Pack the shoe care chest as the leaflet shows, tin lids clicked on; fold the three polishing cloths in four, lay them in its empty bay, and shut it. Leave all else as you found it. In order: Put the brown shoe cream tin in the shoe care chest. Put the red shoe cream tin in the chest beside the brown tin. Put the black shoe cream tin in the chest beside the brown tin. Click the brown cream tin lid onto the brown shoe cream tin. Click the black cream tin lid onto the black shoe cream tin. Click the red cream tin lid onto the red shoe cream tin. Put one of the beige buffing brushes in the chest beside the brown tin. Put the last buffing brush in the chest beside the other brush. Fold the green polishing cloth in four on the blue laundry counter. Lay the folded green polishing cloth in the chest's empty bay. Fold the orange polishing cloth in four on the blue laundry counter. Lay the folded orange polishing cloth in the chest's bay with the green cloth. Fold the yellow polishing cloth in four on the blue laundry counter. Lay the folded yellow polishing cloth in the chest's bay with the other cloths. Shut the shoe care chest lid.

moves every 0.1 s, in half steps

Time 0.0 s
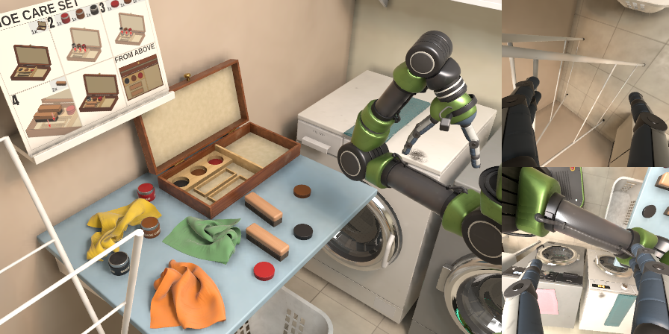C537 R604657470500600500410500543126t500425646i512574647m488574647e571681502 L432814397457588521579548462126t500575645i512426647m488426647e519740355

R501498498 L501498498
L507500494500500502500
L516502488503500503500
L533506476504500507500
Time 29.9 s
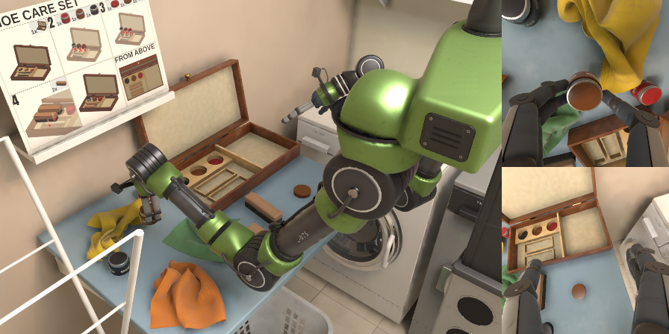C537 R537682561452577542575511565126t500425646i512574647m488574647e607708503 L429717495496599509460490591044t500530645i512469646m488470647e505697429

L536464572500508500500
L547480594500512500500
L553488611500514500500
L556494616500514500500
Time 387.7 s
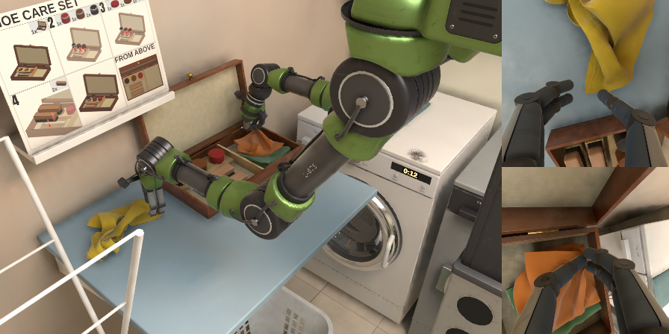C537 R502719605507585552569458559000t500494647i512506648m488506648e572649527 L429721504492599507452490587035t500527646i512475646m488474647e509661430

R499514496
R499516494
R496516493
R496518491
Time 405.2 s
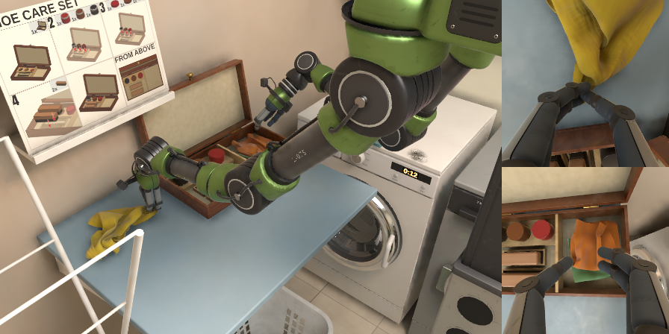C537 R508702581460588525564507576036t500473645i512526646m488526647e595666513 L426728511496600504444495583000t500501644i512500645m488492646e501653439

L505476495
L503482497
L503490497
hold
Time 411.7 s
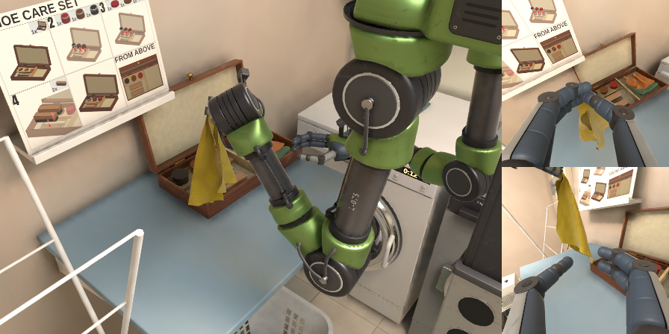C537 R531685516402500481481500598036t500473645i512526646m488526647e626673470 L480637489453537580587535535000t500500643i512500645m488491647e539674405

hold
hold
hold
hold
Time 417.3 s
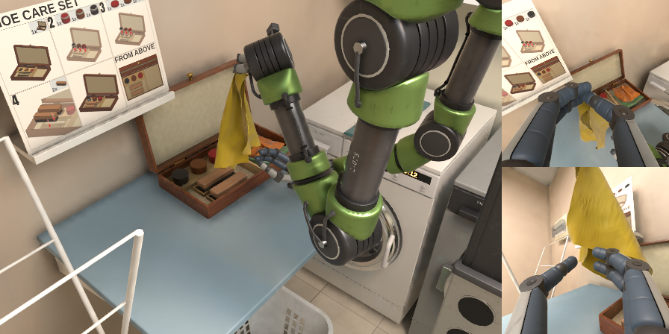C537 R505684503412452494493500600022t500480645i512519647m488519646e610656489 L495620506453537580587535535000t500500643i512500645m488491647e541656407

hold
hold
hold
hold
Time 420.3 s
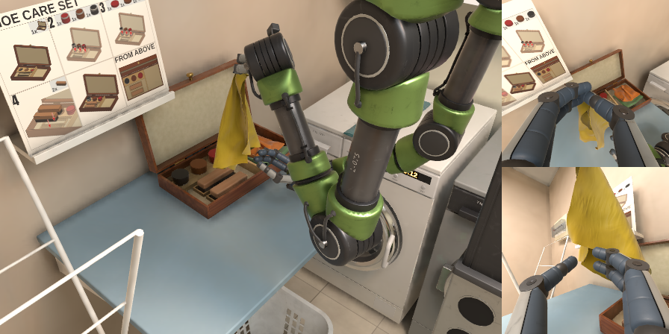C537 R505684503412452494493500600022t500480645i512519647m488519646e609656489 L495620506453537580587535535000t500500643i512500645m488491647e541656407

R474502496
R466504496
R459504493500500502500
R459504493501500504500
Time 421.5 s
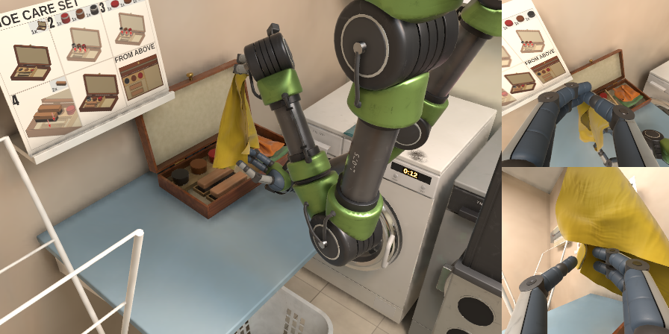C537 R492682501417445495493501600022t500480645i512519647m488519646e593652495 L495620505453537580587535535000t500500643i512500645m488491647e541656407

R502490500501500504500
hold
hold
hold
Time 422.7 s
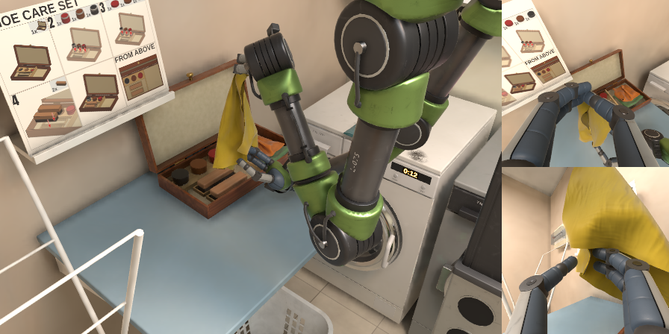C537 R492681501418444494493500600022t500480645i512519647m488519646e593652495 L495620505453537580587535535000t500500643i512500645m488491647e541656407

hold
hold
R498498499
R496498499
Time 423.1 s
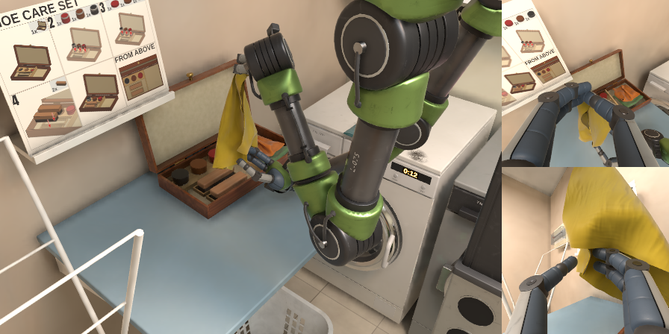C537 R492681501417444494493500600022t500480645i512519647m488519646e593652495 L495620505453537580587535535000t500500643i512500645m488491647e541656407

R493498497
R493498497
hold
hold
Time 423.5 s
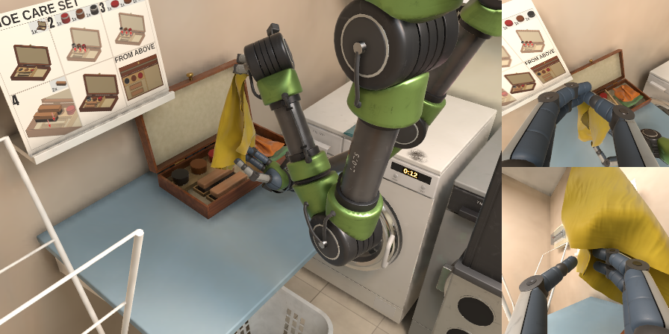C537 R491681501418444494493500600022t500480645i512519647m488519646e592651496 L495620506453537580587535535000t500500643i512500645m488491647e541656407

hold
hold
Ri500498500m500499500
Rt500504500i500495500m500495500
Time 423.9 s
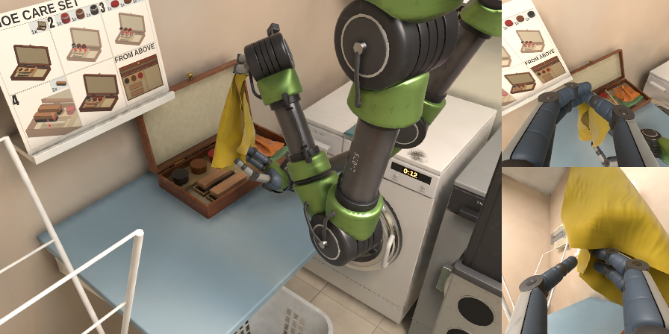C537 R491681501418444494493500600021t500480645i512518647m488518646e591651496 L495620505453537580587535535000t500500643i512500645m488491647e541656407

Ri500495500
Ri500495500m500495500
Rt500504500i500495500m500495500
Rt500504500i500495500m500495500
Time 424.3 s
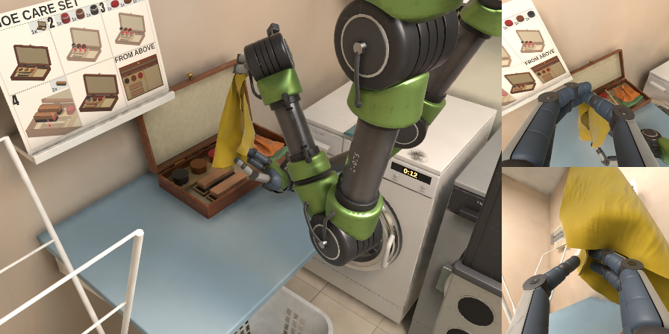C537 R491681501417444494493500600010t500485645i512512647m488512647e591651496 L495620505453537580587535535000t500500643i512500645m488491647e541656407

Ri500495500m500495500
Rt500504501i500495500m500495500
Rt500504501i500494500m500495500
Rt500504500i500494500m500495500
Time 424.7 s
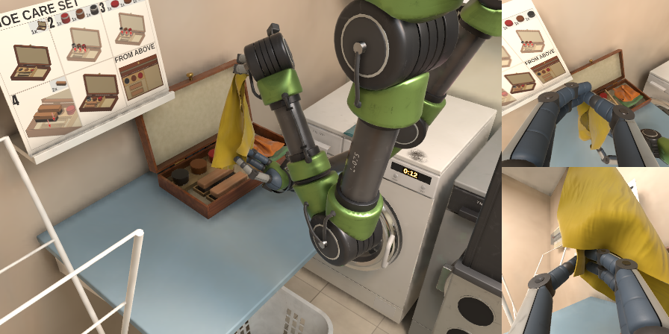C537 R491681501417444494493500600000t500489646i512506647m488507647e591651496 L495620505453537580587535535000t500500643i512500645m488491647e541656407

Rt500506500i500494500m500495500
Rt500506500i500494500m500495500
Rt500505499i500495499m500494499
Rt500512494i500489495m500490495
Rt500524487i500480490m500480490
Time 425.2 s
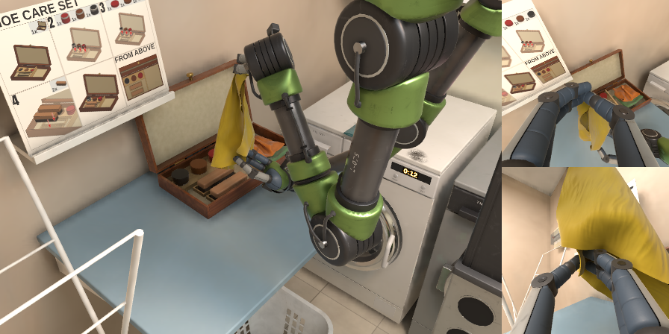C537 R491681501417444494493500600000t500490647i512504648m488506648e591651496 L495620505453537580587535535000t500500643i512500645m488491647e541656407

Rt500533478i500473483m500473484
Rt500532479i500473484m500474485
Ri500474484
Rt500529481i500475485
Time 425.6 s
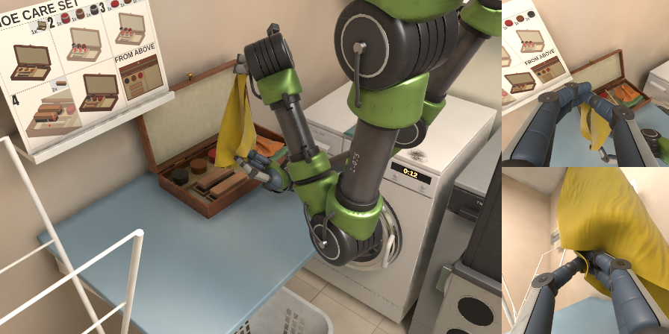C537 R491681501417444494493500600000t500494645i512501647m488503646e591651496 L495620505453537580587535535000t500500643i512500645m488491647e541656407

hold
hold
hold
hold
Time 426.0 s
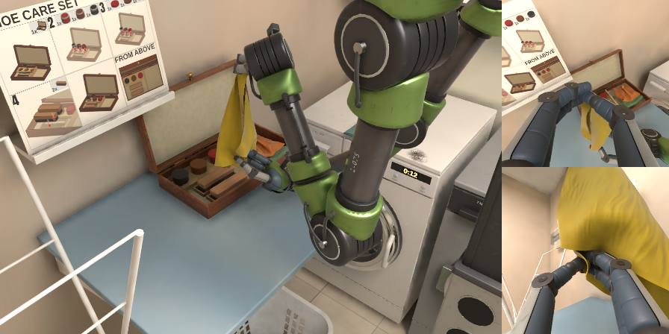C537 R491681501417444494493500600000t500494645i512501647m488502646e592651496 L495620505453537580587535535000t500500643i512500645m488491647e541656407

hold
hold
hold
hold
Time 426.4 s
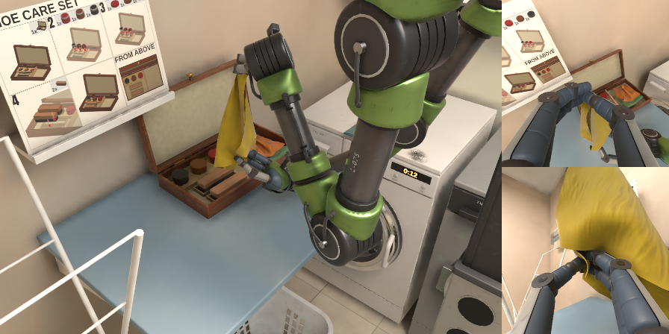C537 R491681501417444494493500600000t500494645i512501647m488502646e592651496 L495620505453537580587535535000t500500643i512500645m488491647e541656407

hold
hold
hold
hold
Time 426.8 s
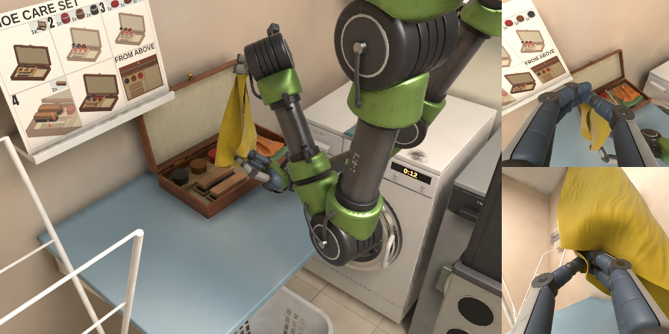C537 R491681501417444494493500600000t500494645i512501647m488502646e592651496 L495620505453537580587535535000t500500643i512500645m488491647e541656407

hold
hold
hold
hold
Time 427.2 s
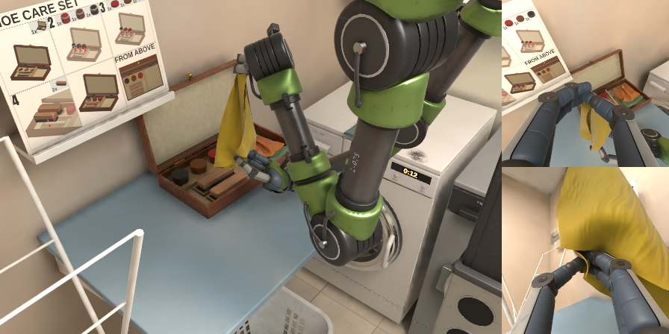C537 R491681501417444494493500600000t500494645i512501647m488502646e592651496 L495620505453537580587535535000t500500643i512500645m488491647e541656407

hold
hold
hold
hold
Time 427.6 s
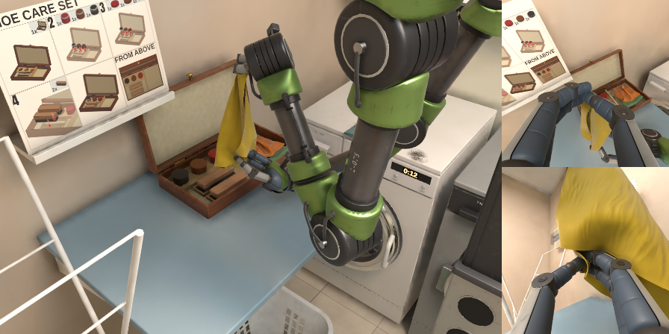C537 R491681501417444494493500600000t500494645i512501647m488502646e592651496 L495620505453537580587535535000t500500643i512500645m488491647e541656407

hold
hold
hold
hold
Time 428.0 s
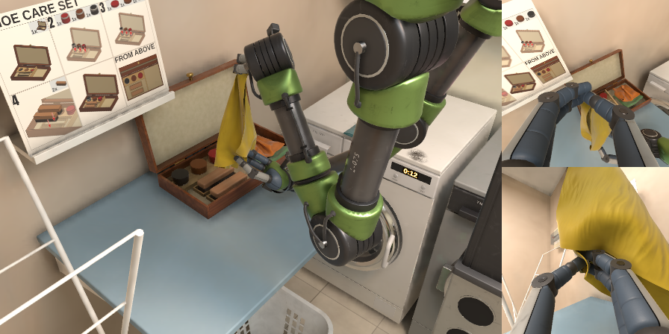C537 R491681501417444494493500600000t500494645i512501647m488502646e592651496 L495620505453537580587535535000t500500643i512500645m488491647e541656407

hold
hold
hold
R505498497 L499498502
R511496495500502498500 L495500505499502502500
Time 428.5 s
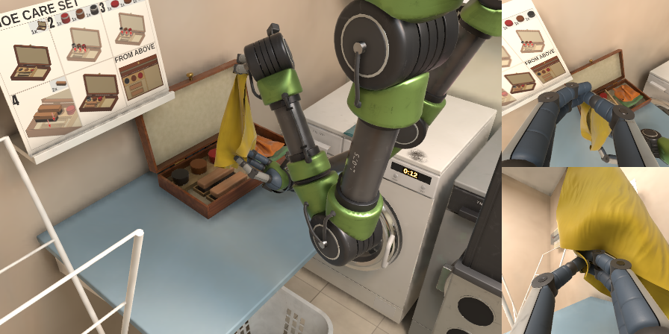C537 R491681501418444494493500600000t500494645i512501647m488502646e592651496 L495620506453537580587535535000t500500643i512500645m488491647e541656407

R520492489 L484500512497504505500
R531490484501504496500 L477502518496506507500
R538486479501506496500 L471504523496508509500
R544482477501508494500 L466504529496508511500
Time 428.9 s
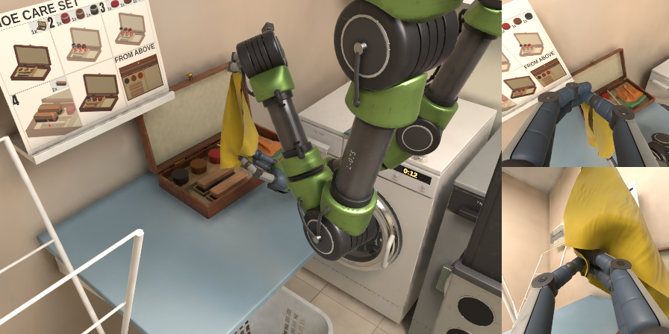C537 R495679499416446496495500600000t500494645i512501647m488502646e601654491 L492620508454537580587538532000t500500643i512500645m488491647e538655411

R548478476501508494500 L462508530495510514500
R550474478501508494500 L460512530495510514500
R549470480501510494500 L461516528494512516500
R545468483499510494500 L463518527495512514500
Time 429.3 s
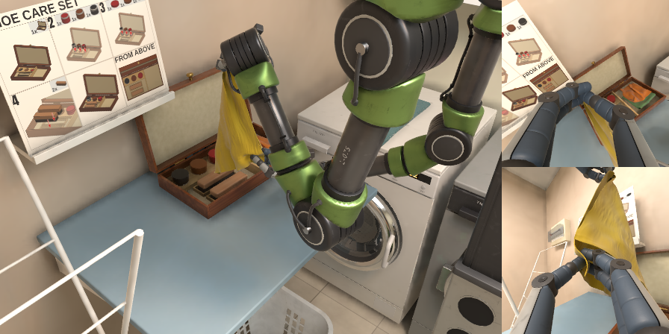C537 R502676496414449500500500600000t500494645i512501647m488502646e616656484 L485622514456536582585546526000t500500643i512500645m488491647e533654416

R541470484499508494500 L464516523495510514500
R538472485499506494500 L468514520495508512500
R528480489501504496500 L477510516496506511500
R521486493501504496500 L484506510
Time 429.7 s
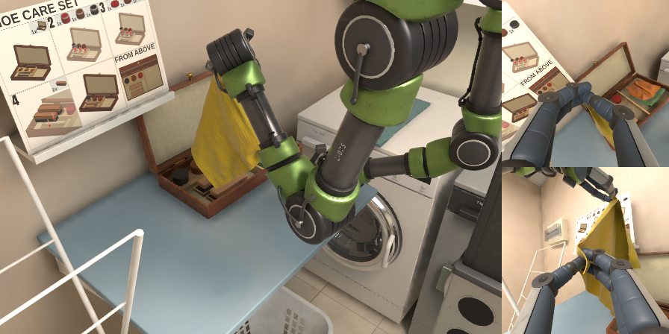C537 R508671494412453504504500600000t500494644i512501647m488502646e628656480 L479625518458536583583552519000t500500643i512500645m488491647e530653419

L493504506499504504500
hold
hold
hold
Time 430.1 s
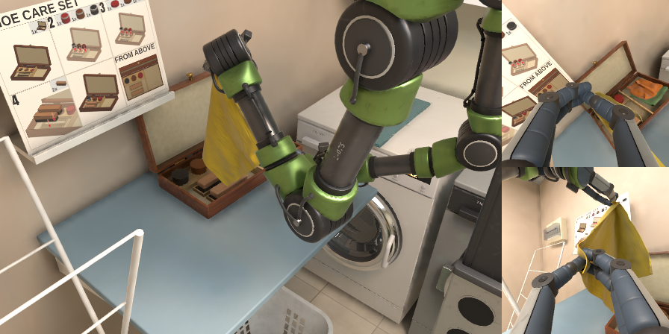C537 R509670494411454505506500600000t500494644i512501647m488502646e630656479 L478626518459535584582554518000t500500643i512500645m488492647e529653419

hold
hold
R503498497 Li500518489
hold
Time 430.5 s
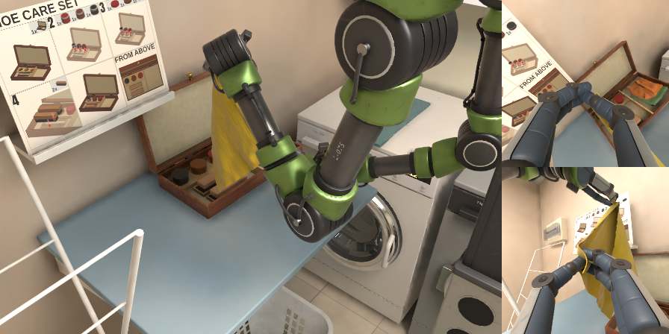C537 R509670494412454505505500600000t500494644i512501647m488502646e630656479 L478626518459536584582554518000t500500643i512500645m488492647e529653419

hold
hold
hold
hold
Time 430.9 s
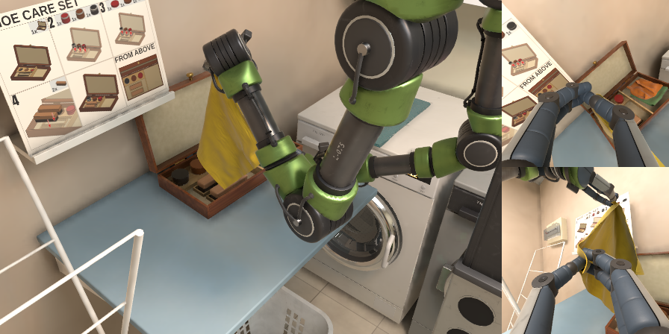C537 R509670493412454505505500600000t500494644i512501647m488502646e630656479 L478626518459536584582554518000t500500643i512500644m488492647e529653419

hold
hold
hold
hold
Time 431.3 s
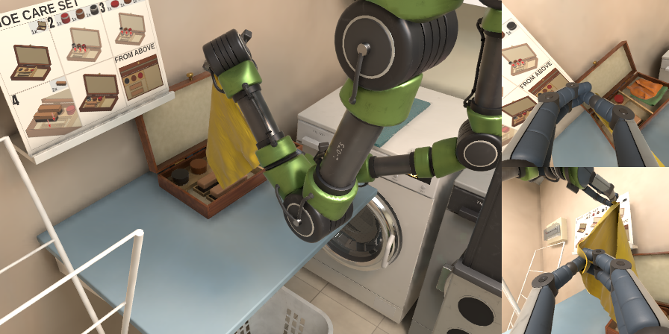C537 R509670494412454505505500600000t500494644i512501647m488502646e630656479 L478626518459536584582554518000t500500643i512500644m488492647e529653419

hold
hold
hold
hold
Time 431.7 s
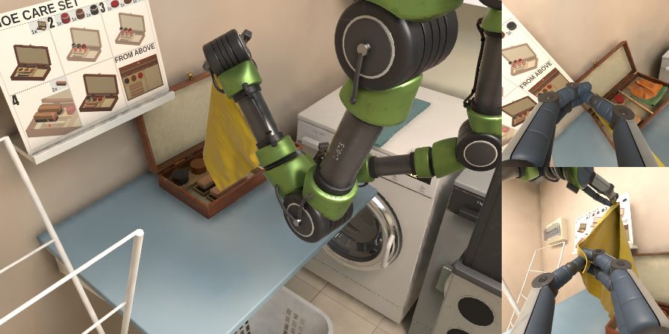C537 R509670494412454505505500600000t500494644i512501647m488502646e630656479 L478626518459536584582554518000t500500643i512500644m488492647e529653419

hold
hold
hold
hold
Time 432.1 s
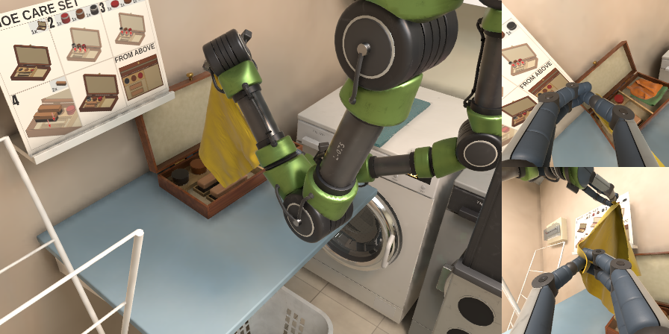C537 R509670494412454505505500600000t500494644i512501647m488502646e630656479 L478626518459536584582554518000t500500643i512500644m488492647e529653419

hold
hold
hold
hold
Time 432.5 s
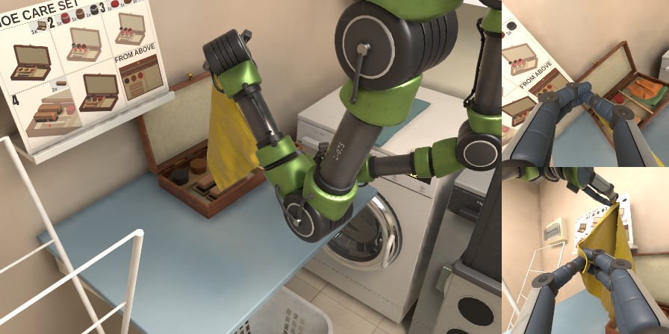C537 R509670494412454505505500600000t500494644i512501647m488502646e630656479 L478626518459536584582554518000t500500643i512500644m488492647e529653419

hold
hold
hold
hold
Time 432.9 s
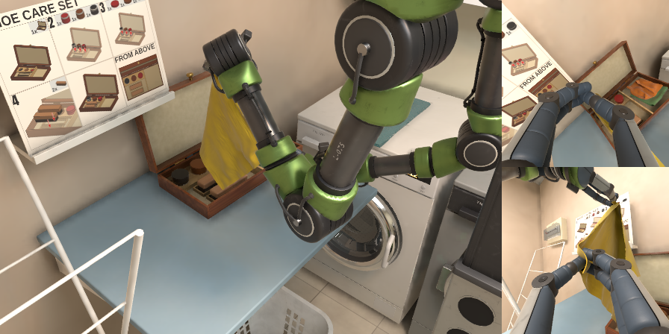C537 R509670494412454505505500600000t500494644i512501647m488502646e630656479 L478626518459536584582554518000t500500643i512500644m488492647e529653419

hold
hold
hold
hold
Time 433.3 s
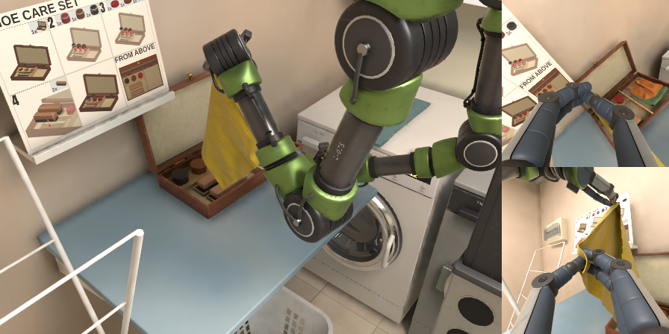C537 R509670494412454505505500600000t500494644i512501647m488502646e630656479 L478626518459536584582554518000t500500643i512500644m488492647e529653419

hold
hold
hold
hold
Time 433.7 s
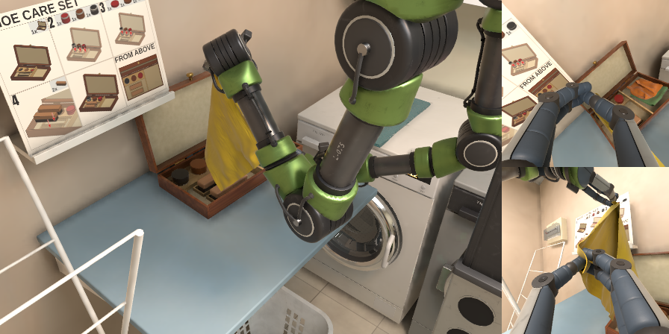C537 R509670494412454505505500600000t500494644i512501647m488502646e630656479 L478626518459536584582554518000t500500643i512500644m488492647e529653419

hold
hold
hold
hold
